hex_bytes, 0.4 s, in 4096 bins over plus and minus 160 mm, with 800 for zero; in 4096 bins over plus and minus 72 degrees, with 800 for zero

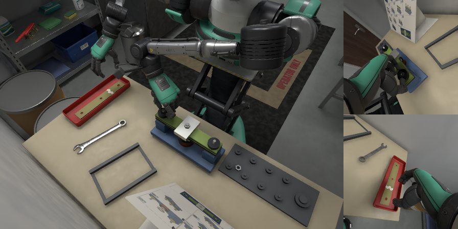R -273 588 669, 1 100 0, -75 1 -67, 54, tips 15 12 125, 24 81 125, 7 81 125, -10 40 66, -22 39 60. L -43 589 449, 0 100 0, -61 0 79, 16, tips 17 -25 107, 17 -69 108, 6 -43 74, -10 -40 66, -21 -39 59. Base. Camera 1542, -2 80 60, 100 3 0

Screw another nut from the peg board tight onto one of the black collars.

80080080080080080070D800800800800800800800800800800800800800800800800800800800800800E4E8007BF800802843801800800800800800800800800800800800800
